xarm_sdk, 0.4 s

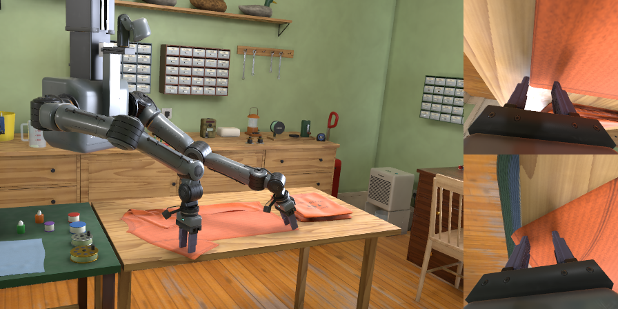R 491 -23 20, -1 -1 -100, -92 40 0, 46. L 724 432 24, 26 35 -90, -79 61 1, 46. Base. Camera 1309 -1369 692, -43 88 -20, 89 45 7
right.set_servo_cartesian([491.2, -22.5, 19.9, 179.8, -0.4, -113.4])
right.set_gripper_position(414)
left.set_servo_cartesian([724.5, 432.2, 24.4, 179.6, 26.0, -127.7])
left.set_gripper_position(417)
base.move(0.0, 0.0, 0.0)

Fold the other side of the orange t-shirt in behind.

right.set_servo_cartesian([490.6, -22.5, 17.8, 179.8, -0.4, -113.4])
left.set_servo_cartesian([724.4, 432.8, 22.1, 179.6, 26.0, -127.7])
